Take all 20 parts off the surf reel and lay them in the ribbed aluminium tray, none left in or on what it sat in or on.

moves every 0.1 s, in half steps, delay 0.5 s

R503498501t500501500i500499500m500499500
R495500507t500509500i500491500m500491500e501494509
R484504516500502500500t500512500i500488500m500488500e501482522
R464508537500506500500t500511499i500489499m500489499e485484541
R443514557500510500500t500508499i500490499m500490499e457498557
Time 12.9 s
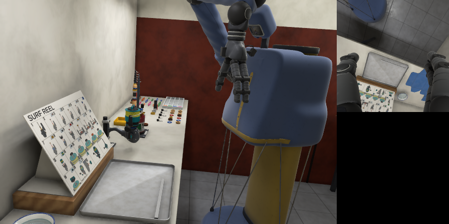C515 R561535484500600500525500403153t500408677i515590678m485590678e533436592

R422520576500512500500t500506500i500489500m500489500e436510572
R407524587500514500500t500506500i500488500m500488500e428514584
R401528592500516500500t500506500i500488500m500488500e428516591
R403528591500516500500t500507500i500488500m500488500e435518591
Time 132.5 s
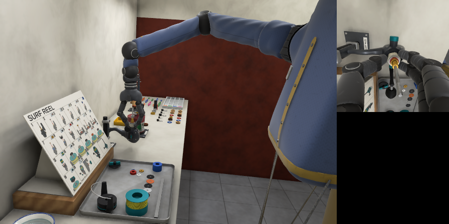C515 R462600571505600500600495494024t500475677i515521679m485522679e550469609

hold
R502486499
R502476499
R502468496
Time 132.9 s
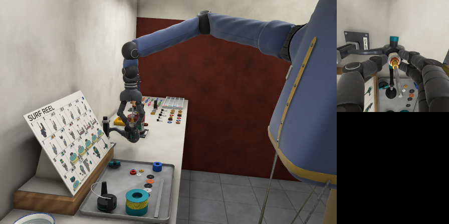C515 R462600571505600500600495494022t500477676i515522678m485523678e550469609

R502466496
R501460497
R501454497
R501442497e505474497
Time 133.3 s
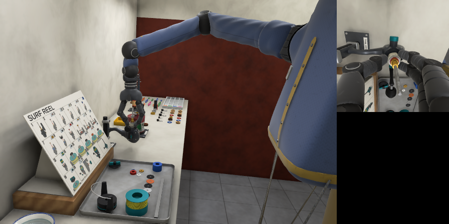C515 R462598572505600500600495494022t500477676i515521678m485522678e551469610

R501432497e507466496
R501424497
R502424496
R503432489
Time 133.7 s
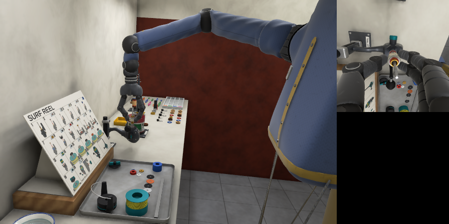C515 R462590571505600500600495494022t500477676i515521678m485522678e552465610

R501446478e497464488
R501480458e482474481
R499512436
R500546412
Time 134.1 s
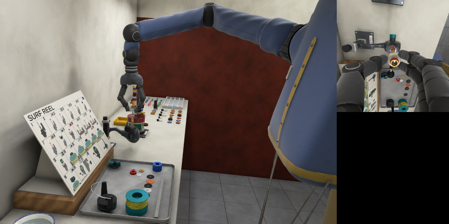C515 R462576571505600500600495494022t500477676i515521678m485522678e555458610

R500564396
R501572386e439532466
R502570385
R501570383
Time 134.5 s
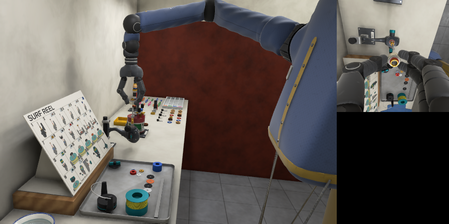C515 R462571563505600500600495494022t500477676i515521678m485522678e552453607

R503572382498498501500
R500570384e433544449
R501572386
R500564396
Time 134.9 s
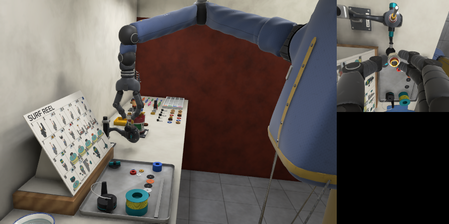C515 R462586541505600500600495494022t500477676i515521678m485522678e540459599

R502556408
R501538434
R502522460
R501508481
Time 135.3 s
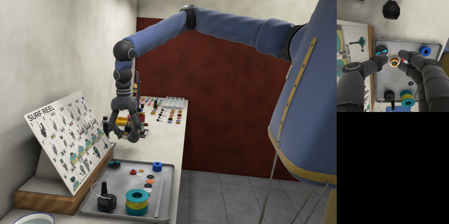C515 R461601517505600500600495495022t500477676i515521678m485522678e525468588

hold
hold
hold
R503510498497500499500e501506502
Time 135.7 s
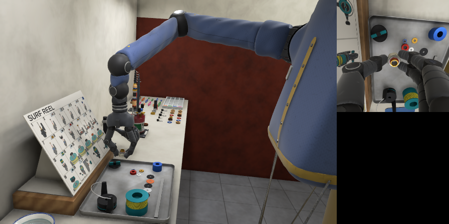C515 R461611503505600500600495495022t500477676i515521678m485522678e516475579

R503526498493500500500
R504548495487500501500
R504560495483500503500
R503556498480500502500
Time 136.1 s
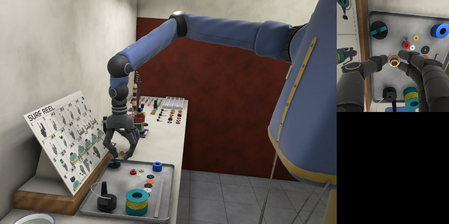C515 R461611502505600499600495495022t500477676i515521678m485522678e516476579

R502538496480500502500
R501526495480502502500
R501518490479502503500
R502512483482502501500
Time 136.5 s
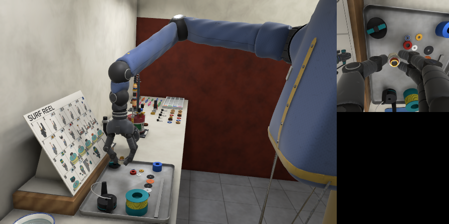C515 R462621502505600492600495495022t500477676i515521678m485522678e518483583

R500502477487500501500
R500498472489500502500
R500496472489500502500e502510503
R500496472489500502500
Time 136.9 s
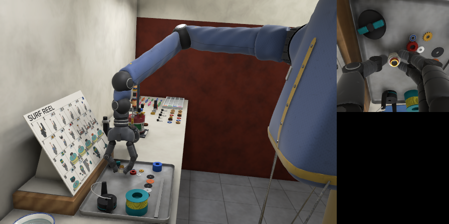C515 R462628500504597478600495495022t500477676i515521678m485522678e524491590

R500496472489502502500
R503500473488502500500
R501496474487500501500
R500496472485500502500
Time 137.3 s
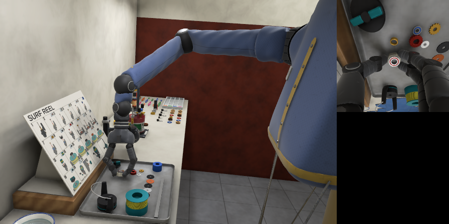C515 R461629495503595469600495495022t500477676i515521678m485522678e525494591

R501498474480502502500
R501498474478502501500
R499498475478502501500
R501498474478500501500
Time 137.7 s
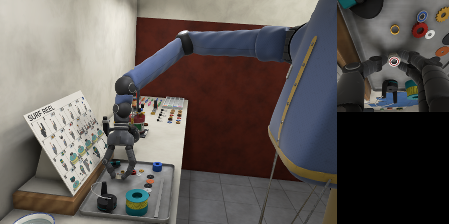C515 R461628490503592462600495495022t500477676i515521678m485522678e526497592

R499500475478502501500
R500498477479502500500
R501498478482500501500
R501498486489500502500
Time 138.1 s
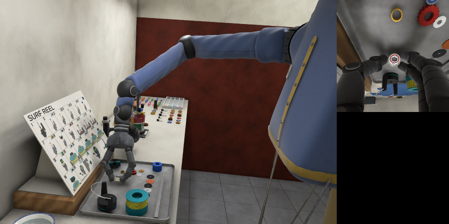C515 R461628484502586449600495495022t500477676i515521678m485522678e530503595

hold
hold
hold
R503496494513500499500
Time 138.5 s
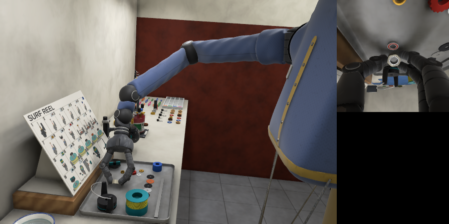C515 R461628479501578437600495495022t500477676i515521678m485522678e534509598

R502494487529498497500
R499492475547498498500
R499492470561496497500e396448397
R500496472566496498500e387454374
R501502478563496498500e396474366
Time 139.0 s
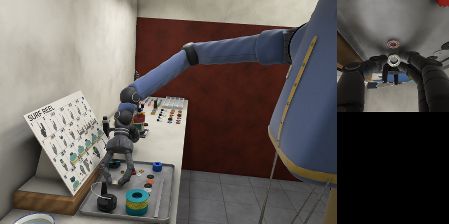C515 R461628479501577436600495495022t500477676i515521678m485522678e533509597

R501504486552498498500e419484381
R500506488540498497500t500506498i500496499m500496499
R501506495525498499500t500502499i500498500m500498500
Rt500499500i500501500m500501500
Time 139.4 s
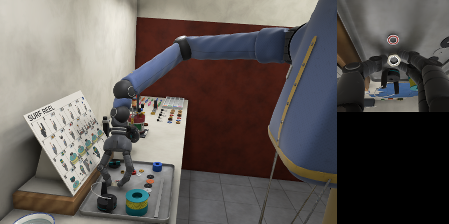C515 R460628475503594466600495495022t500477676i515521678m485522678e515499579

Rt500498500i500502500m500502500
R500500500502500499500t500496500i500503499m500503499
Rt500495500i500504499m500504499
Rt500493501i500505500m500505500
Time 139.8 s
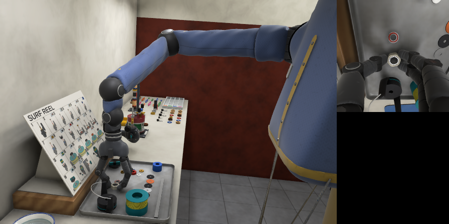C515 R460630473505600497600495495022t500477676i515522678m485522678e503496560

R501498497t500492501m500503500
Rt500492502
Rt500492501
hold
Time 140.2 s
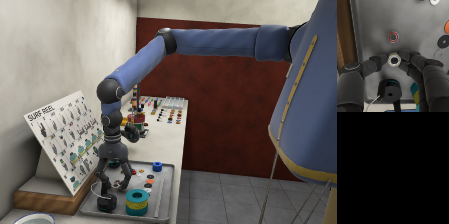C515 R461630473505600499600495495026t500476676i515524678m485525678e502496559

Rt500494501
Rt500495502m500500501
R502498499t500494502i500502500m500501501
R502486499
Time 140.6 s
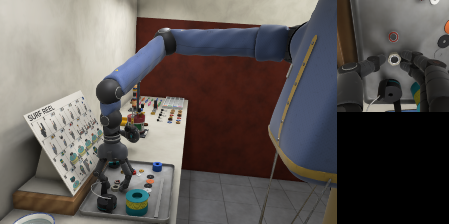C515 R461630473505600500600495495034t500472676i515528678m485529678e502496559

R500468500m500501500
R499440510t500501500
R503420526500498500500t500503499
R505410557500494500500
R504414590501492502500t500502499e548436574
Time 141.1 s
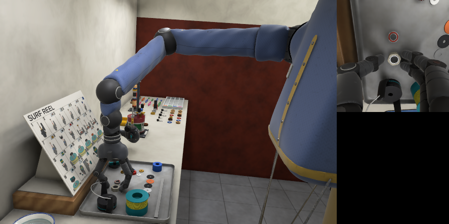C515 R461630473505600500600495495039t500468677i515529678m485529678e502495559

R504422614501490502500
R507428619500490500500t500501500
R506434622500490500500
R505436624500490500500e576456578
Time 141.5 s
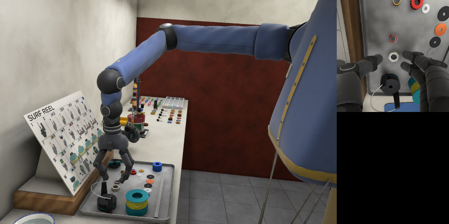C515 R461617477505600500600495496042t500466677i515530678m485530678e506486566

R505442624501490502500
R505442627501490502500
R505444627502490499500
R504448630502490499500e575474558
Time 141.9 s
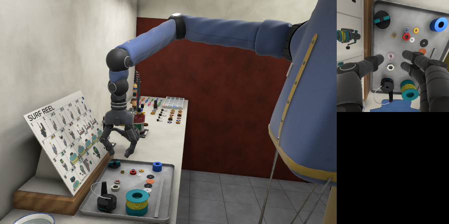C515 R461601501503600500600497503040t500468676i515530678m485530678e520475585

R504452630501490502500e575478553
R507456630501490502500e576484551
R508462632501490502500e569492543
R506468633501490502500e563492537
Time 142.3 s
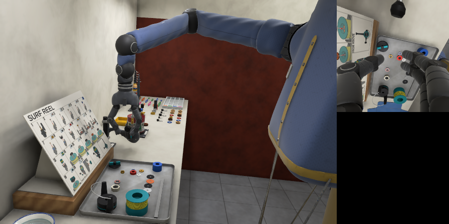C515 R462589528502600500599498511040t500468677i515530678m485530678e537468600

R505478627503492501500e548478523
R505484611503492501500e540476516
R502490580501494502500e525492511
R503494549501496502500e517502509
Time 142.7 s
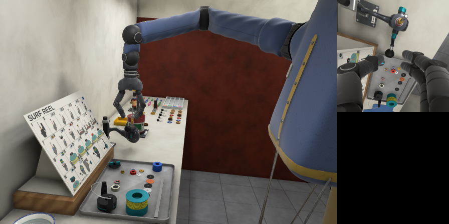C515 R463580556501600499598499518040t500468677i515530678m485530678e554463611

R501496522
hold
hold
hold
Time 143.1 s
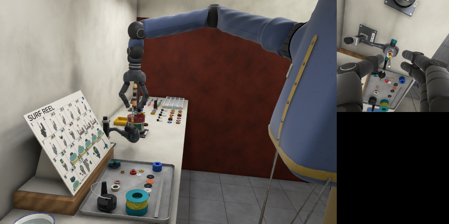C515 R464576582500600499597500525040t500468677i515530678m485530678e564460615

hold
R502508496e497518499
R501522495
R500546493
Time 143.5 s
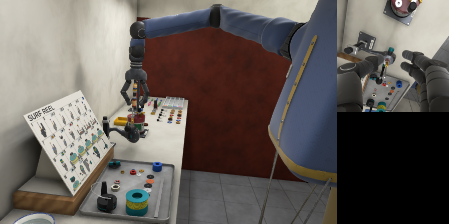C515 R464576587500600499597500526040t500468677i515530678m485530678e565459616

R498562489
R499580487
R497584488
R498584489e475538494
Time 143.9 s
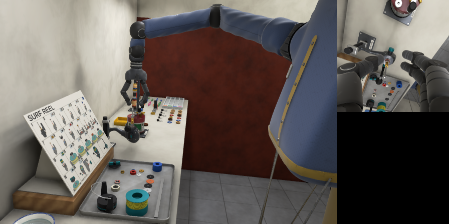C515 R464578587500600500597500526040t500468677i515530678m485530678e565462616

R499580491501500502500
R500566493
R502554496
R502536499
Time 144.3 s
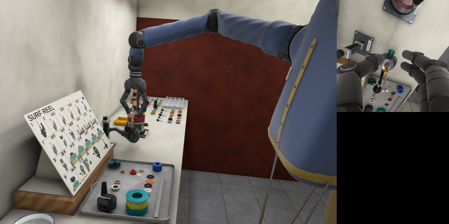C515 R463592585500600500597500526040t500468677i515530678m485530678e560469615

R503524498
R501508497
hold
R501496497
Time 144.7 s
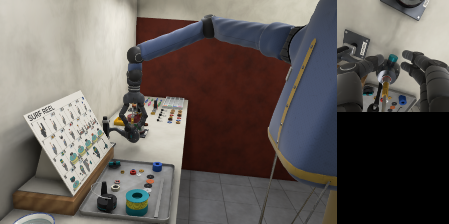C515 R463608584500600500597500526040t500468677i515530678m485530678e556476614

Rt500505500i500495500m500494500
hold
Rt500505500i500495500m500494500
Rt500505500i500495500m500494500
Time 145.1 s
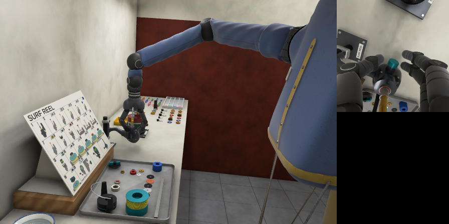C515 R463613584500600500597500526040t500468677i515530678m485530678e556478614

Rt500505500i500495500m500494500
Rt500505500i500495500m500499500
Rt500505500i500495500
Rt500505500i500495500
Rt500505500i500495500
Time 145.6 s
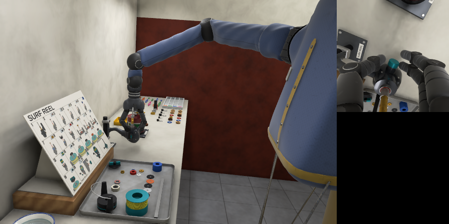C515 R463613584500600500597500526029t500473677i515525678m485524678e556478614

Rt500499500i500495500
Rt500499500i500495500
Ri500495500
Ri500495500
